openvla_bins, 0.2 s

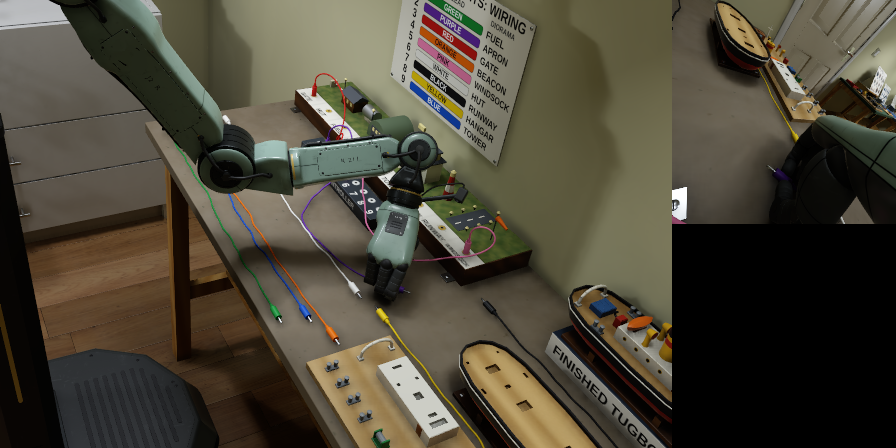R 104 126 1377, -10 81 57, -30 52 -80, 0, tips 22 41 127, 25 67 129, 8 52 88, -13 48 78. Base. Camera 916, 10 -79 -60

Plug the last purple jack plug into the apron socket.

128 128 128 128 128 128 0 128 132 125 129 125 127 128 129 126 128 128 127 128 128 128
